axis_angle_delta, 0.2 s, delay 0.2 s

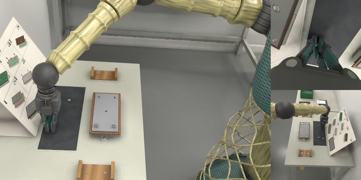R 965 -288 22, 1 0 -100, -90 44 0, 8. Base. Camera 1141 586 918, -40 -66 -63, -89 45 9

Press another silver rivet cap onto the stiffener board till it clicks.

position: -0.1 0.1 1.3; rotation: 0.41 -0.24 0.88 0.1; gripper: 0.0
